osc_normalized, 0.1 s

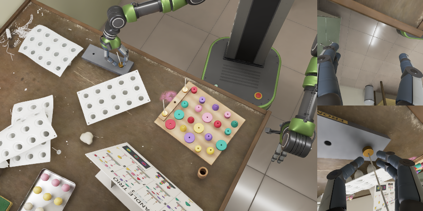R 422 -595 55, 31 32 -89, -32 92 22, 26, tips 0 -22 146, 12 22 146, -12 21 146. L 627 163 94, 0 0 -100, -100 0 0, 126, tips 0 75 145, 12 -74 147, -12 -74 147. Camera 1074 -136 1357, -35 -16 -92, -28 96 -6

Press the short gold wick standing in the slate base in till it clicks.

[0.000, 0.000, 0.000, 0.000, 0.000, 0.000, 0.72, 0.000, 0.000, 0.000, 0.000, 0.000, 0.000, 0.000, 0.000, 0.000, 0.000, 0.000, 0.000, 0.000, 0.000, 0.000, -1.00, 0.000, 0.000, 0.000, 0.000, 0.000, 0.000, 0.000, 0.000, 0.000]
